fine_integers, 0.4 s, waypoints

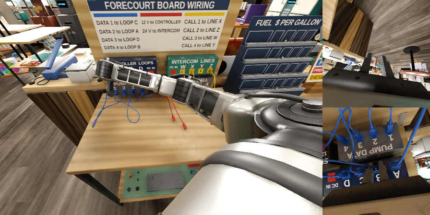R 667 -253 170, 68 -47 -56, 57 82 0, 15. L 444 329 243, 65 0 -76, 0 100 0, 27. Base. Head -40 43. Camera 102 -53 472, 56 -47 -68, -64 -77 0
66704,-25268,17012,6513,20882,-3482,1472,44365,32931,24280,12,24383,-1,2672,0,0,0,-6958,7505

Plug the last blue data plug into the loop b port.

68174,-26209,16791,6496,20702,-3442,0,44535,32917,24223,13,24403,3,2672,-23,9,0,-6945,7505
